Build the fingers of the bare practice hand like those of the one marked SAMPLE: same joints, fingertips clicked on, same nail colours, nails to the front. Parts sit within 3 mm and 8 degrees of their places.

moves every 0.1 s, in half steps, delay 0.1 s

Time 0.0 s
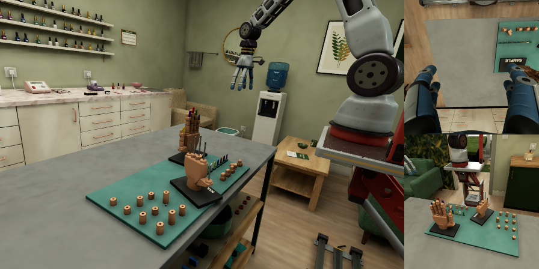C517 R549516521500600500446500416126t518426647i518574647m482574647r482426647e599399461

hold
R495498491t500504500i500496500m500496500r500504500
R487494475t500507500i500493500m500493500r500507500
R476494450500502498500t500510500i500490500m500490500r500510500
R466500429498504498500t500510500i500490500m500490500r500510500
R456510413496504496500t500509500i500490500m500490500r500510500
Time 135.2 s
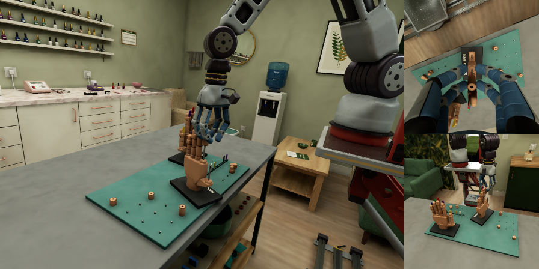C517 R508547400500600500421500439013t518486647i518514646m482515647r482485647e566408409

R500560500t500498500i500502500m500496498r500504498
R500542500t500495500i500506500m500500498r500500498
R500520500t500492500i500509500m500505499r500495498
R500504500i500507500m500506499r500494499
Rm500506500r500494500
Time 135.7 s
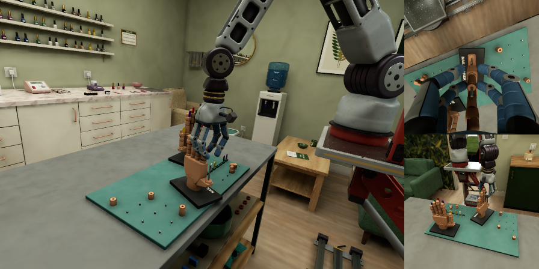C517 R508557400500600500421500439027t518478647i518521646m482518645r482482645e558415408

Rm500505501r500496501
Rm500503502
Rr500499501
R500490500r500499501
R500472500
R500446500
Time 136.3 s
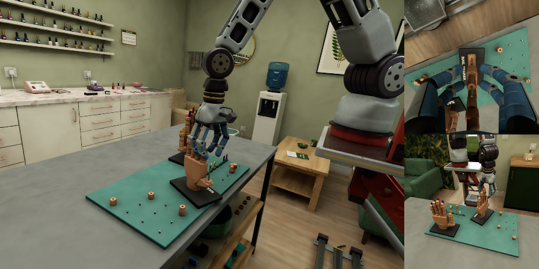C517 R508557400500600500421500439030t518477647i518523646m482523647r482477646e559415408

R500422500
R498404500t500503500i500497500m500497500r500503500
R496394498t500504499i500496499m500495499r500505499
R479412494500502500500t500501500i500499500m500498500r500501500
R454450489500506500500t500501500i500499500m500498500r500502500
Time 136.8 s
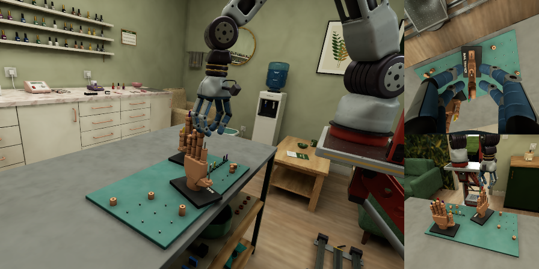C517 R507537400500600500421500439026t518480647i518521646m482521647r482479646e571405410

R434502484500510500500m500501500r500500501
R427546482500512500500m500499500
R427574482500514500500m500501500
R427584482500514500500m500500501
R429584480498514500500m500501500
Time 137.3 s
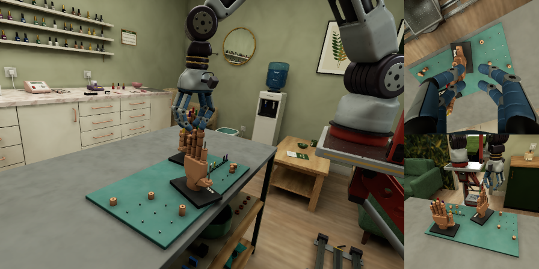C517 R493538396500600500416500446024t518480646i518520646m482520647r482480647e562412408

R429582482498514502500m500499500
R432584484500514502500m500500499
R438588485500510502500
R448596486500506502500
R463600490500504502500
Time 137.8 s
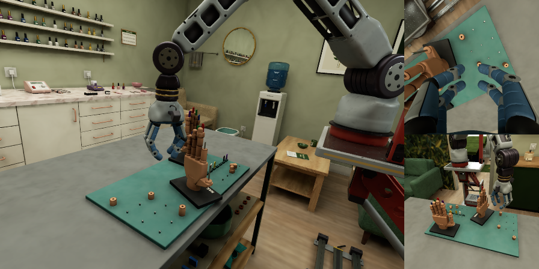C517 R475560391501600500410501456024t518480646i518520646m482520646r482480647e544433404

R475598493
R488590497
R494570499
R498548500
R500530500
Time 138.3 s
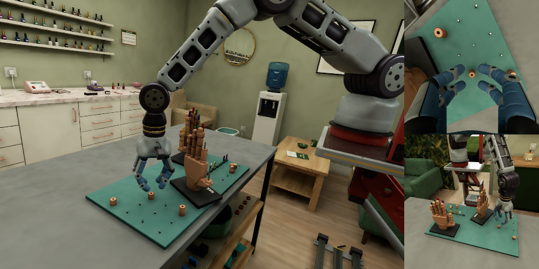C517 R469584390500600500410500457024t518480646i518520646m482520646r482480647e533454402

R500516500
R500510500
hold
hold
hold
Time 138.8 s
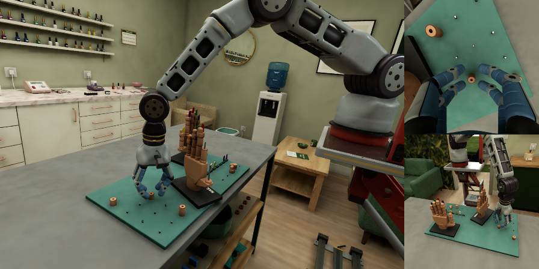C517 R469587390500600500410500457024t518480646i518520646m482520646r482480647e533456402

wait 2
R502518498
R502532498t500501500i500499500m500499500r500503499
R502534500t500505500i500496500m500496500r500506499
R500520500
R500508500i500496500m500496500
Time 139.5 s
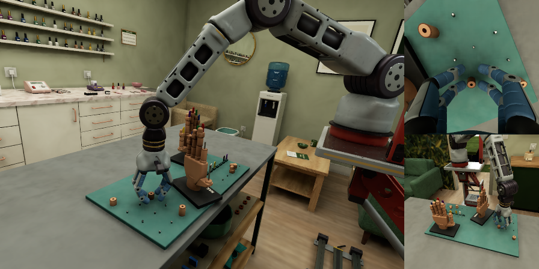C517 R469592390500600500410500457021t518482646i518519646m482519646r482482647e532459402

Rt500501500i500499500m500499500r500501500
Rt500503498i500495498m500495498r500506498
Rt500507497i500491496m500490496r500511496
Rt500507497i500489496m500489496r500513495
Rt500506498m500489496r500513495
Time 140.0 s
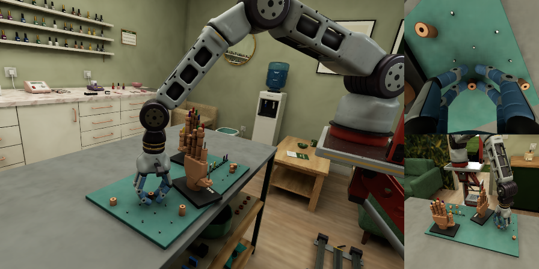C517 R469593390500600500410500457005t518490644i518510644m482515645r482485646e531460402

hold
Rt500493503i500508504m500500501r500500501
R500500500t500493503
R500498500m500499502r500500501
R500488500m500498501
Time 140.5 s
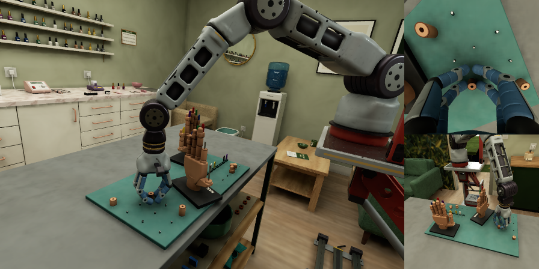C517 R469593390500600500410500457008t518488646i518511645m482516646r482484647e531460402

R502474500
R508450503
R519430506498498498500m500497499r500502499
R531412508498496498500r500503499
R540402512500494500500
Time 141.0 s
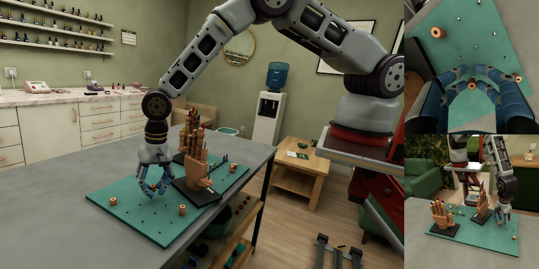C517 R472582390500600499410500457013t518486646i518514646m482516648r482484647e536447403

R548396513502492500500r500503499
R550398514500492500500m500497498
R552400514500490498500
R554400514500490498500m500497498r500504498
R554400514500488498500
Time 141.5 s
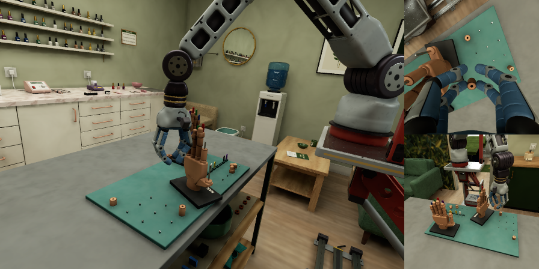C517 R484556394500600499413499450013t518486646i518514646m482515647r482484647e551423406

R556400516500488500500
R556402516500490500500m500496499r500504499
R560410517502490498500
R565442519502490498500
R569482518500492498500
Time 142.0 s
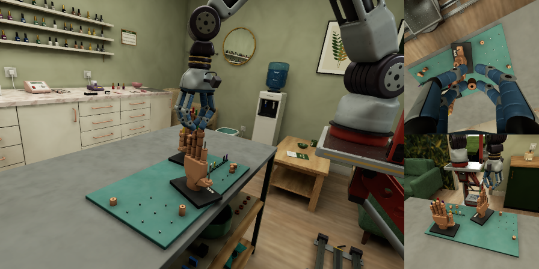C517 R497534397499600499418499443013t518486646i518514646m482515647r482485647e567408410

R548528513m500495499
R523556505500498500500
R506556501r500505498
R504538500
R500522500
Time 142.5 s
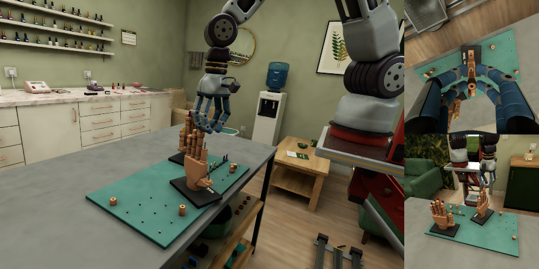C517 R507540400500600500421500439013t518486646i518514646m482515647r482485647e569406410

R500512500m500495498
R500506500
Rr500505499
hold
Rm500495498
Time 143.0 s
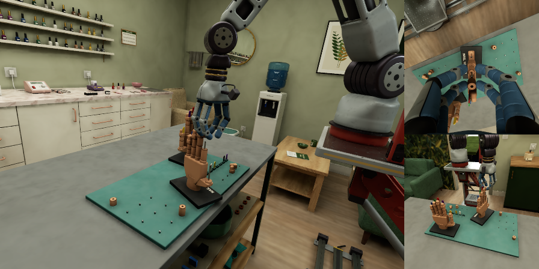C517 R507543400500600500420500439013t518486646i518514646m482515647r482485647e567407410

Rr500506498
hold
Rm500495498
hold
Rm500494498r500506498
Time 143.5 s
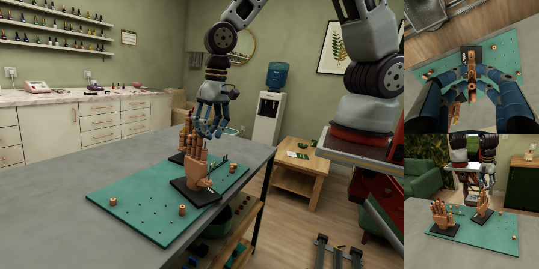C517 R507542400500600500420499439013t518486646i518514646m482515647r482485647e568407410

R500506500502500498500
R502516498504500498500
R502522496504500498500r500507498
R502522498
R500526500502500500500
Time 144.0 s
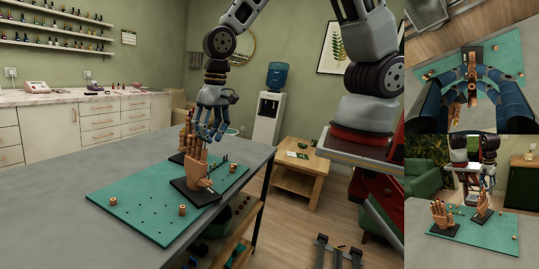C517 R508545400501600502420502439013t518486646i518514646m482515646r482485647e566409409

R500534500t500499500i500501500
R500530500t500496500i500504500m500498498r500502497
R500520500t500492500i500508500m500503499r500498498
R500508500i500508500m500505499r500495498
Rt500495500m500506499r500494499
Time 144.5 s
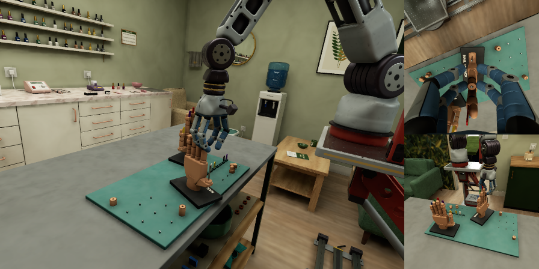C517 R508552400501600502420502439023t518480646i518519646m482516646r482484645e562412408

Rm500506500r500494500
Rm500504501r500496501
Rr500498502
hold
hold
R500482500
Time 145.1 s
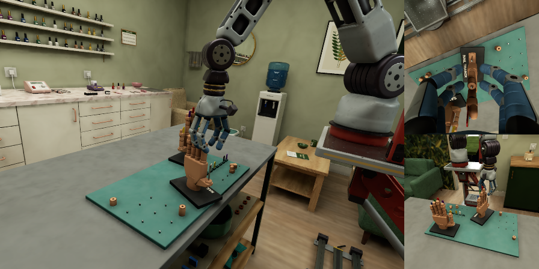C517 R508552400501600502420502439030t518477646i518523646m482523646r482477647e561412408

R498462496
R490446479
R479454460t500501500i500499500m500499500r500502500
R471490443498500500500
R469532437t500504499i500493498m500494499r500507498
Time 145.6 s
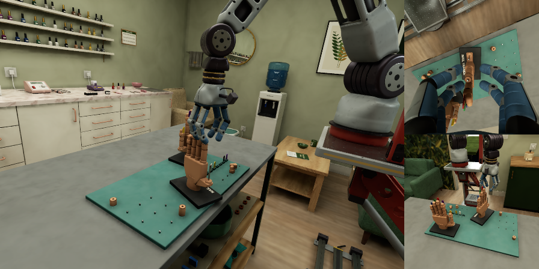C517 R505542394501600502420502439030t518477646i518523646m482523646r482478647e565410406

R471564437t500501500i500499500m500499500r500501500
R473572443498498500500i500499500r500501500
R476580452t500503499i500496499m500496499r500505499
R479582458498500502500t500500501i500500501m500500501r500499501
R484588466t500502500i500498500m500497500r500503500
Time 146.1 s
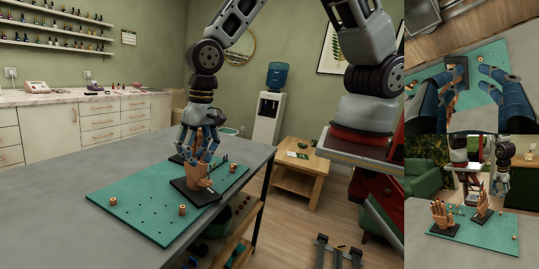C517 R498559380501600501421502439022t518480646i518519646m482519646r482483646e553424396

R487590473t500499501i500502501m500501501r500497501
R492586481
R495576489
R497558494m500501500
R500540498r500499500
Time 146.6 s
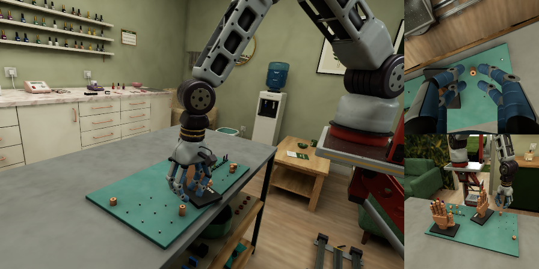C517 R496580374501600501421501439024t518480647i518520646m482519647r482481647e544439391

R500522498
R500512500
R500504500
R500502500
hold
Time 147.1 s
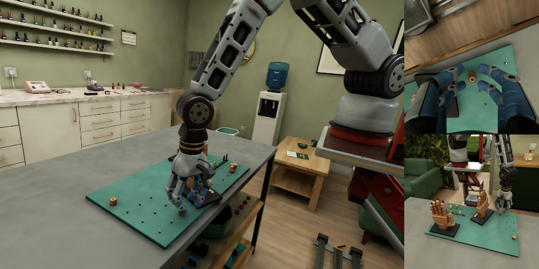C517 R496585374500600500421501439024t518480647i518520646m482520647r482480647e542441390

hold
hold
R500522500498500500500
R500540500t500502500i500499500m500498500r500502500
R500540500t500505500i500495500m500495500r500505500
R500520500t500505500r500505500
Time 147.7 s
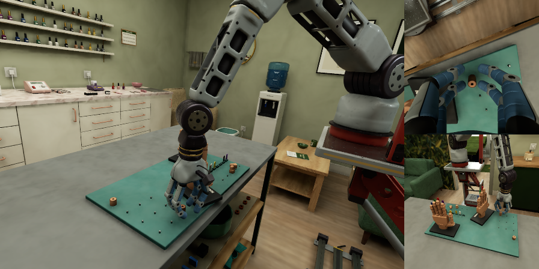C517 R496591374500600500421500439021t518482647i518519646m482518647r482482647e540446390

R500510500t500501500i500499500m500499500r500502500
Rt500505498i500494498m500493498r500507498
Rt500508497i500489496m500489496r500512496
Rt500509497i500487496m500486495r500513495
Rt500506498i500491497
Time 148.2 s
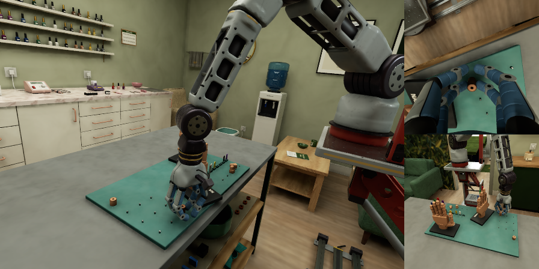C517 R496592374500600500421500439004t518490645i518509644m482515646r482486646e540447390

R500492500t500494502i500507503m500499500r500499500
R500482500
R500462500
R502442502t500498501m500499500r500502500
R507426507
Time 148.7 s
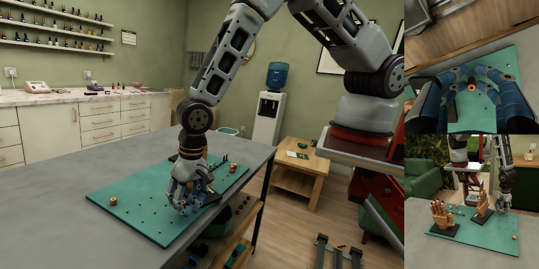C517 R496585374500600499421500439013t518486646i518514646m482515647r482484647e542441391

R512420513
R516422520m500498500r500503500
R525426527
R532434537r500503499
R542444546m500497499
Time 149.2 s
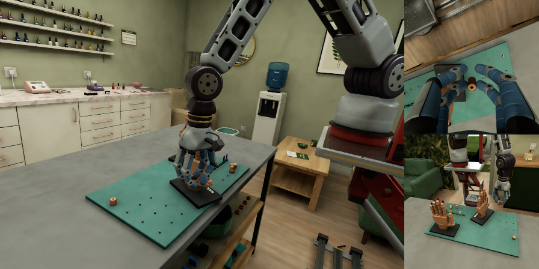C517 R501566380500600499421500439013t518485647i518514646m482516647r482485647e552425396

R544456551
R548464553r500503499
R542472546m500496499
R530480535
R518488520
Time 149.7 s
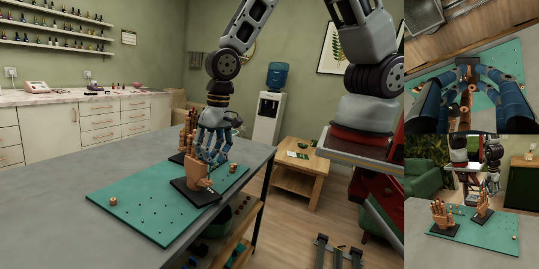C517 R511557392500600499421500439013t518485647i518514646m482515647r482485647e560414404

R510494513m500496498r500504498
R505498505
R502502502
hold
hold
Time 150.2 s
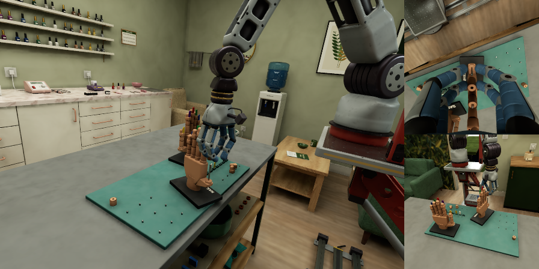C517 R513556393500600500421500439013t518485647i518514646m482515647r482485646e561413405

Rm500496499
Rm500495499r500504499
hold
hold
R502512498m500495498r500505499
R504522496
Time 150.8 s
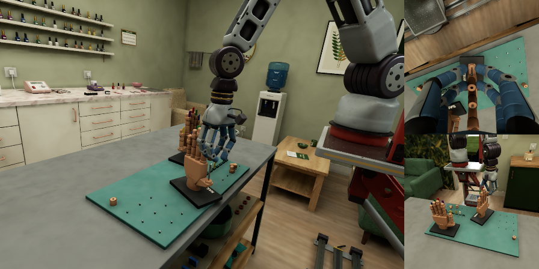C517 R513556393500600500421500439013t518485647i518514646m482515647r482485647e561414405

R504526496
R502524498
R500534500r500506498
R500546500
R500552500
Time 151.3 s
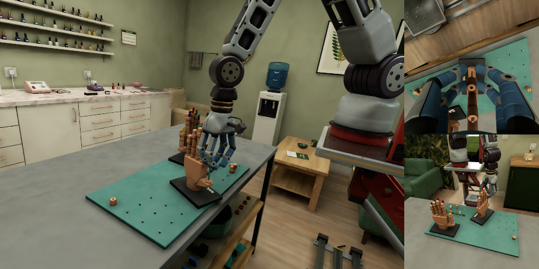C517 R513563393500600500421500439013t518485647i518514646m482515647r482485647e557417403

R500550500t500498500i500502500m500497498r500504498
R500536500t500495500i500506500m500501498r500500498
R500518500t500492500i500509500m500505499r500496498
Ri500507500m500506499r500494498
Rm500507500r500494500
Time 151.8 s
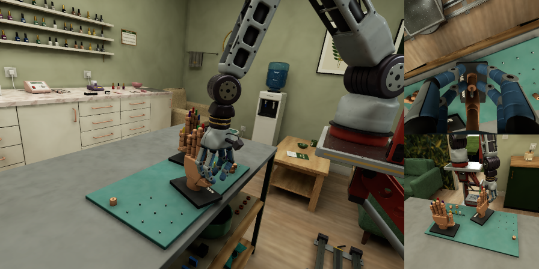C517 R513573393500600500421500439022t518481647i518519646m482517645r482484646e551424402

Rm500504501r500495501
Rr500497502
Rm500501501
R500490500
R500472500
